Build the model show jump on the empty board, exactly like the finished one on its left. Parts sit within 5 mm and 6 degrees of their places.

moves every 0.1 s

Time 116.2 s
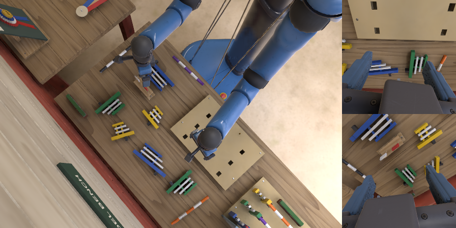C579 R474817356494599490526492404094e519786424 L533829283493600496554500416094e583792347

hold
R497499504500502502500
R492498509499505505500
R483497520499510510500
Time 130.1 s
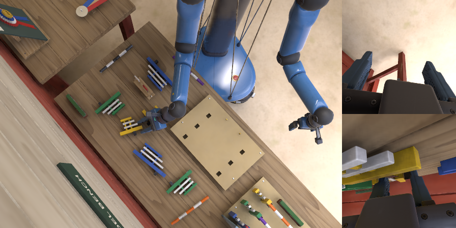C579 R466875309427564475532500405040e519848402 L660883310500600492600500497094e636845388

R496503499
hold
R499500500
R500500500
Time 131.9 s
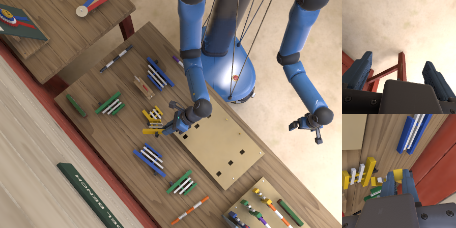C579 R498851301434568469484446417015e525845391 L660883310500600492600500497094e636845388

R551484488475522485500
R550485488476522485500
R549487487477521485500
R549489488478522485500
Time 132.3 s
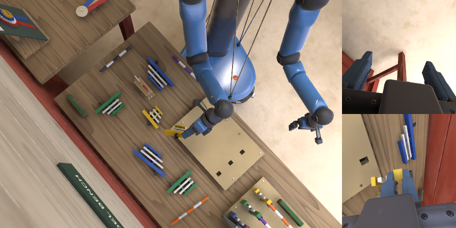C579 R520845296438570464447430452015e533841383 L660883310500600492600500497094e636845388

R549490488479522484500
R549490488478522484500
R550491488478523484500
R551493488479524483500
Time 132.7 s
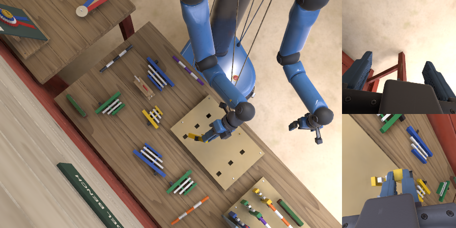C579 R542841291443572461422437498015e543836376 L660883310500600492600500497094e636845388

R552495488479524482500
R553497487479524482500
R553498487480525482500
R552501488481525482500
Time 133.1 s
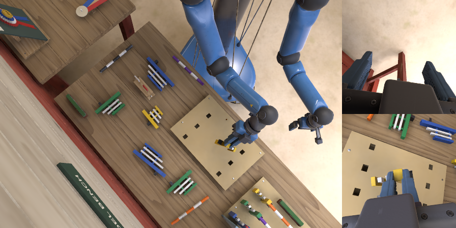C579 R566839286448575459417466544015e554827369 L660883310500600492600500497094e636845388

R550505488482523483500
R543510490485519486500
R533514492488515489500
R519513495493509493500
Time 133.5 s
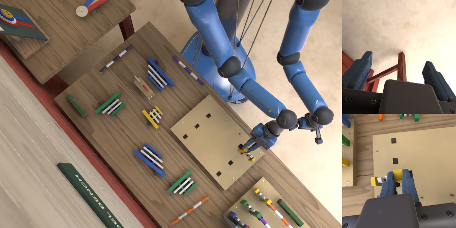C579 R585843282451576457431496572015e564819366 L660883310500600492600500497094e636845388

R507510498497504496500
hold
hold
R500500500
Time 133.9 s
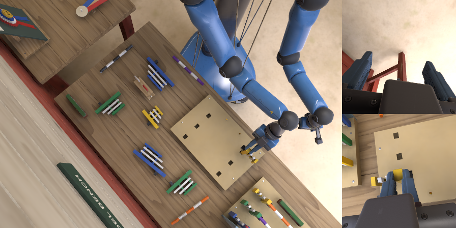C579 R587846281452577457433500574015e564819366 L660883310500600492600500497094e636845388

hold
hold
R499502500
R499505501
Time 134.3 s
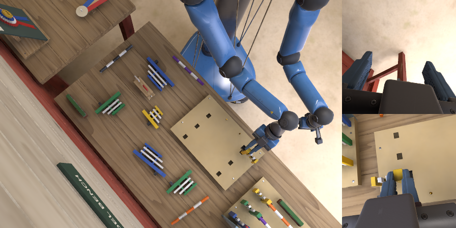C579 R587846281452577457433500574015e564819366 L660883310500600492600500497094e636845388

R499507501
R500506500
R500505500
R500504500
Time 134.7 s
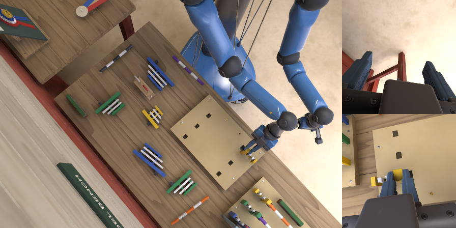C579 R587849281452577457433500574015e564819366 L660883310500600492600500497094e636845388

hold
hold
hold
R500503500
R500507500
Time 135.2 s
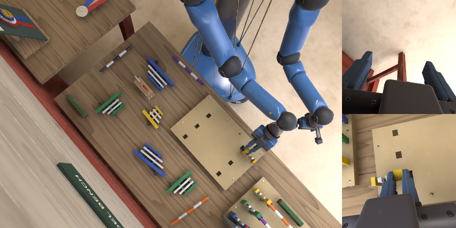C579 R587850281452577457433500574015e564819366 L660883310500600492600500497094e636845388

R500507500
R500506501500500500519
R500504501
R500502500
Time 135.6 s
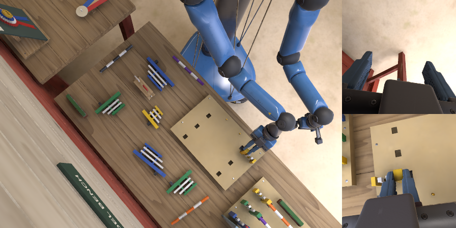C579 R587853281452577457433500574023e564820367 L660883310500600492600500497094e636845388

hold
hold
hold
hold
R501496502
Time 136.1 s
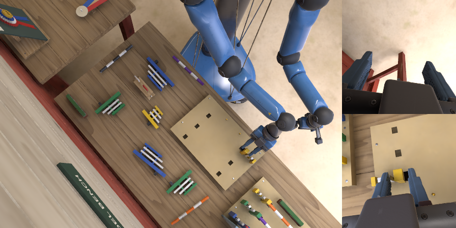C579 R587853281452577457433500574034e564820367 L660883310500600492600500497094e636845388

R503492503 L499499500499500500460
R506485505 L494494499497502499460
R507478507499500499500 L486488496494504499460
R505472509497500494500 L474479491488507498500
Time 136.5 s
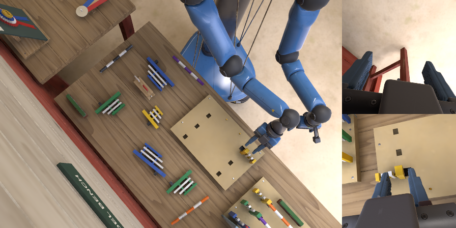C579 R589845283454577456433502574034e565819367 L656879309501599485600498493086e635846390

R501470509495501487506 L462471487482510498500
R492472509493502478500 L454466484479513498461
R482475508492502471500 L450465483479514499500
R475477508493502468500 L447466482480514501500
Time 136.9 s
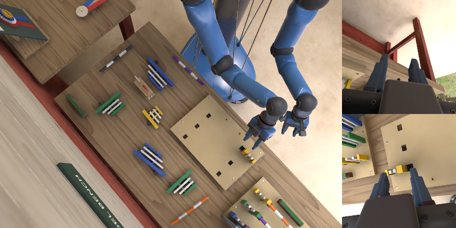C579 R584834287482584449441533574040e557827371 L636864301498590456596490476040e630848398

R470476508495502467500 L446468481481514502500
R466474509496502467500 L445471481482514503500
R463472510497501467500 L443474481483514505500
R459471511498500469500 L441477481484513506500
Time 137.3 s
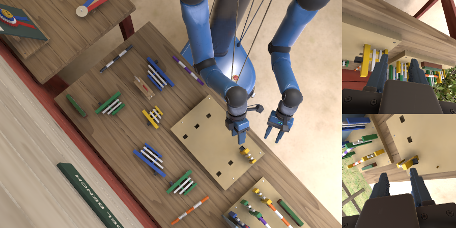C579 R569822291523580445467560573040e540835373 L611852293482574436590486459040e627848400

R456471511499499471500 L440479480486513506500
R455471511501499474500 L439483479488513506500
R455471511502498476500 L440488479490512506500
R459473510502497479500 L444494481492511506500
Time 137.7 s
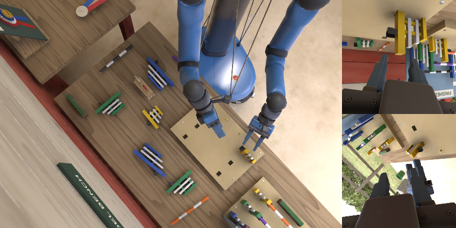C579 R549809296553566446490567573040e521837372 L584845284464560429583485446040e624847395

R465477509503497483500 L447498483494510506500
R476484506502498489500 L448502483497509506500
R486491504501499493500 L448507482499508506500
R494496501501499497500 L447514481501507505500
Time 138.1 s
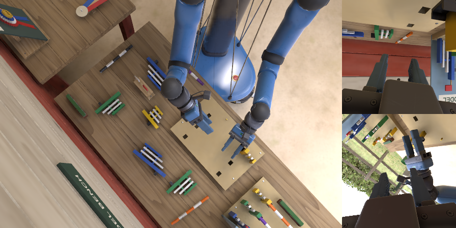C579 R540803299564558450499566575040e511836371 L561847276450554432576489436040e618845387

L446520481503507503500
R500500500 L448525481505507502500
L452529482507506501500
L460529485508504499500
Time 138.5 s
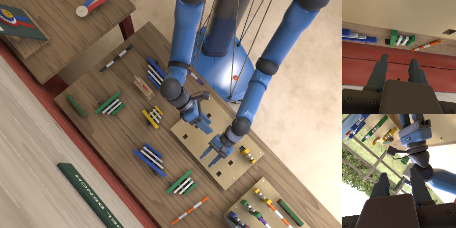C579 R540803299564558450498566575040e511836371 L539858268443557441570496428040e609838374

L470526488508503497500
L482519492507502497500
L492511495505501498500
L498505497
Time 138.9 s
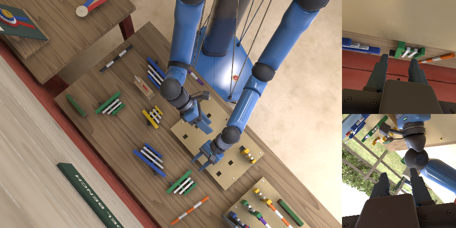C579 R539803299564558450498566575040e511836371 L531865264443564448568500426040e603832366

hold
hold
hold
L495507494
L489514489
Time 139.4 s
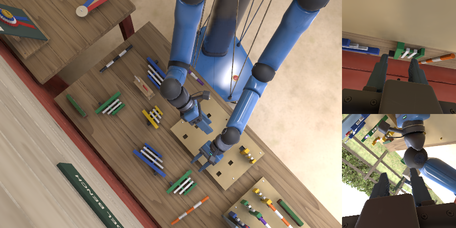C579 R540803299564558450498566575040e511836371 L531866263444564448568500426040e602830364

L486516486
L485517485
L487515488
L490511491500500500460
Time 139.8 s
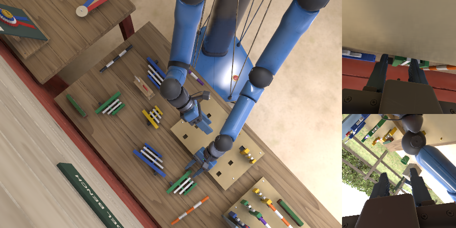C579 R539803299564558450498566575040e511836371 L525874257444564448568500426040e596822356

L493507495
L497503497
L499501499
hold
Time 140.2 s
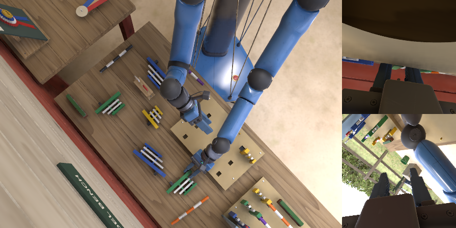C579 R540803299564558450498566575040e511836371 L523876255443564448568500426020e594817353

hold
hold
hold
hold
R508507493497502500500 L500495501
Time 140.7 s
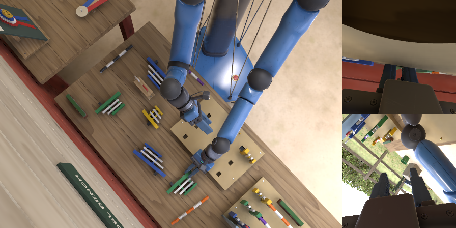C579 R540803298564558449499567575040e511836371 L523876255444564448568500426015e594817353

R516514485496503500500 L501489501
R519516485499500500500 L502479501498501501500
R517514489503498500500 L506470502495503501500
R510509494 L519464508492510500500
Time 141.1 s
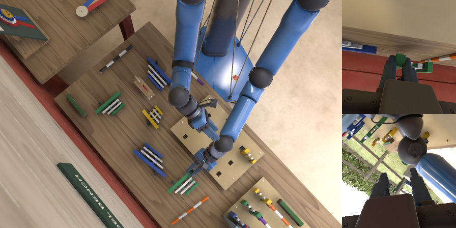C579 R547810292564558450498566575040e515837373 L525865256441562448565497424015e597822356

L531461515489517498500
L541461521488523497500
L545462524488526495500
L547464524487527495500
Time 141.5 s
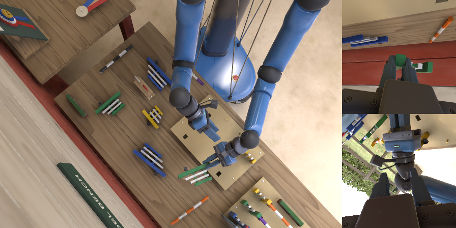C579 R548810292564558450499566575040e516837373 L543849266429557459535478409015e609832363

L548466524485527495500
L549466524484525495500
L550466524483522496500
L551466523482516497500
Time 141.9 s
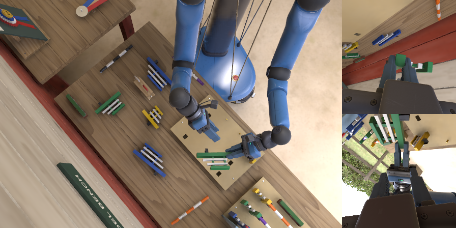C579 R548810292564558450499566575040e516837373 L565834276421554471501454411015e620835365

L551467521482509498500
L546470518485501499500
L539474514488495500500
L528481510492495500500
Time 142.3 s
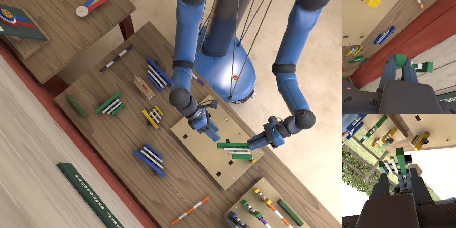C579 R548810292564558450499566575040e516837373 L583822284423549460500436423015e628839372

L517488506495496500500
L508495502
hold
hold
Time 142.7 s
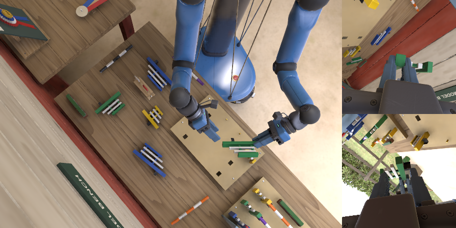C579 R548810292564558450499566575040e516837373 L587820285424548457502434425015e629840374

hold
R506505496
R513511491 L500499500
R517515488
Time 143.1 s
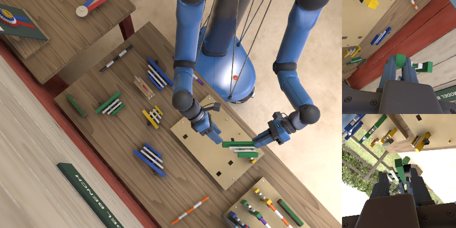C579 R551814290564558450499566575040e517838373 L586819285424548457502434425015e629840374

R518516487
R515514488
R511510491500500500460
R507506495
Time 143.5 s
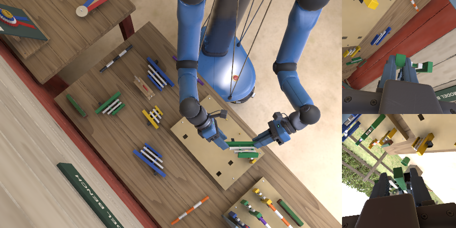C579 R557819285564558450498566575040e520838374 L587820285424548457502434425015e629840374

R504503498
R501501499
hold
hold
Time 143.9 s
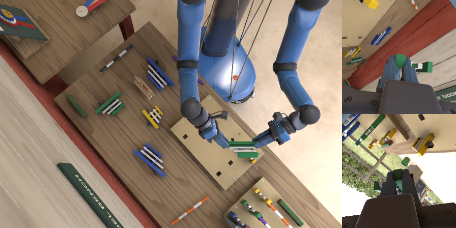C579 R558820285564558450498566575015e520838374 L586820285424548457501434425015e629840374

hold
hold
hold
L500500500499500500525
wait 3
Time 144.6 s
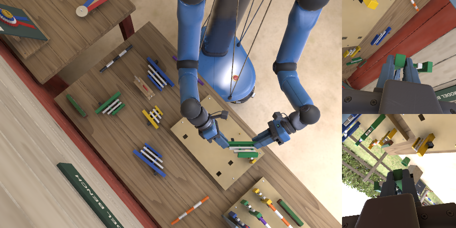C579 R558820285564558450498566575015e520838374 L586820285423547457501434425027e629840374

hold
hold
L501498501
L504497503
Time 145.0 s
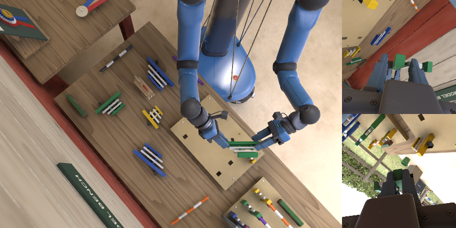C579 R558820285564558450498566575015e520838374 L587820285424547456501434425040e629840374

L509494505
L514491508
L520489513500501500500
L525489521499502501500
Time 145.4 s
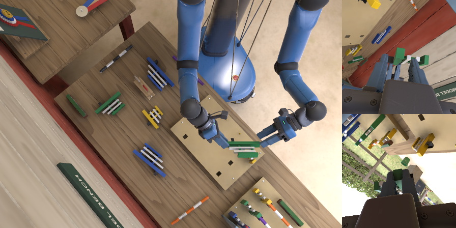C579 R558820285564558450498566575015e520838374 L593816289423547457501434425040e632841374

R501498499499500502500 L517498530495506501500
R503496497496501506500 L499516540489513501500
R507494492493503513500 L486531543487517502500
R511493487490505522500 L481538540487516502500
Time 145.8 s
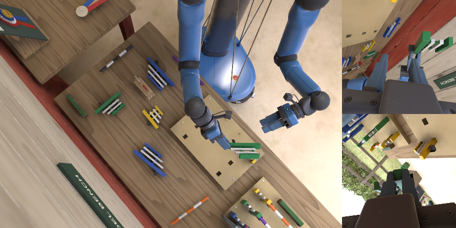C579 R559819283557562445493570571015e523837373 L594822305416541464491424436040e632846389

R513495484489506529500 L481543534488514502500
R514498483491507532500 L484548528490512501500
R514502484494507533500 L487547522492510501500
R513506485497507534500 L490543517494508501500
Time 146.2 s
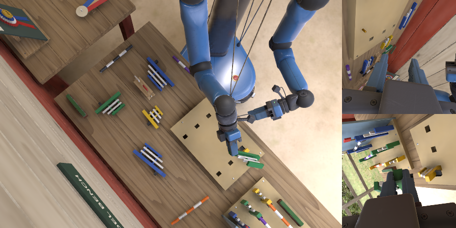C579 R565818275519571432466569563015e537833368 L586842317410534474482415451040e629849407

R511510487501507534500 L493533511496505500500
R510514488504506535500 L496521507
R509518490507504536500 L499511503499501500500
R508521492509503536500 L500504501
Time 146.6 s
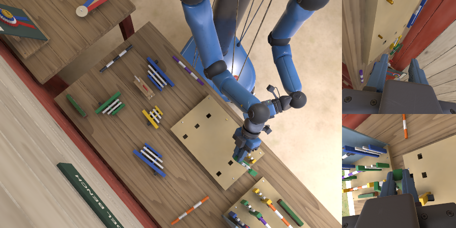C579 R570824270474572436441541570015e551826365 L584852321408532477480413455040e628849412

R506523494510502532500
R504525496511501526500
R502522498509500518500
R501515499506500510500
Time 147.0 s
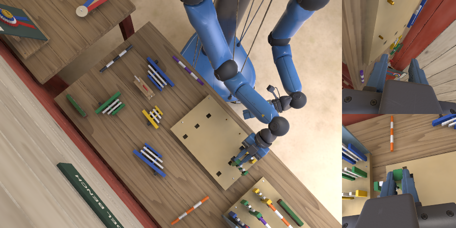C579 R572834268445564447433504574015e560818362 L584853321408532477480413456040e628849412

R500508500503500504500
R500503501
hold
hold
hold
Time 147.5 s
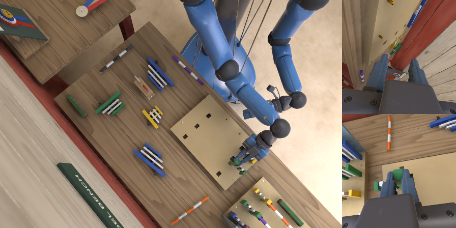C579 R572836268443564448433500574015e561817362 L584852321408532477480413456040e628849412

R500503500
R500506500
R500507500
R500507500
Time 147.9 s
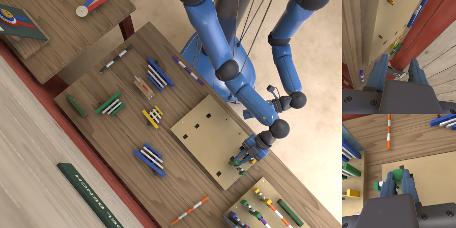C579 R572839268443564448433500574015e560818362 L584852321408532477480413456040e628849412

R500506501
R500504501
hold
hold
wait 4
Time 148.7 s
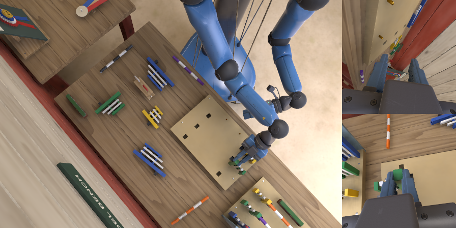C579 R572840268443564448433500574015e560818362 L584852321408532477480413456040e628849412

R500499500
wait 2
R500503501
R500506501
R500507500
